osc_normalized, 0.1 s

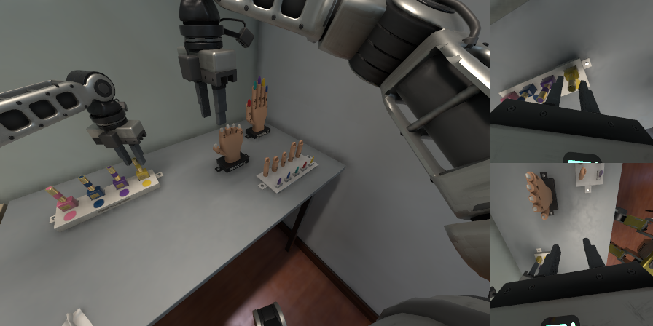R 470 -50 248, 0 0 -100, -87 -50 0, 44. L 574 191 88, 0 0 -100, -25 -97 0, 30. Base. Head -16 41. Camera 121 -23 401, 73 -21 -65, -27 -96 0

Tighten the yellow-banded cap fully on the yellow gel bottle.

[0.000, 0.000, 0.000, 0.000, 0.000, 0.000, 0.20, 0.001, 0.000, 0.096, 0.000, -0.001, 0.012, 0.45, 0.000, 0.000, 0.000, 0.000, 0.000]
